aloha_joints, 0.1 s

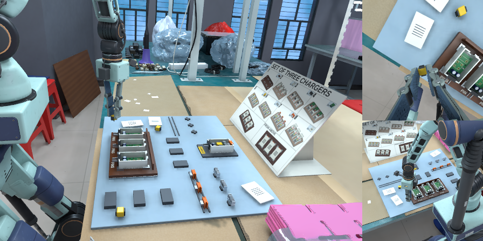R joints -21 27 21 134 -25 23 15, 295 218 90, 1 0 -100, 74 -67 0, 18. Torso joints 350. Base. Camera 290 -722 489, 24 88 -41, 97 -23 8
[-0.361, 0.471, 0.365, 2.334, -0.445, 0.395, 0.263, 0.13, 0.350, 0.000, 0.000, 0.000]

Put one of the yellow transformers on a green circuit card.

[-0.180, 0.465, 0.454, 2.343, -0.511, 0.418, -0.053, 0.09, 0.350, 0.000, 0.000, 0.000]
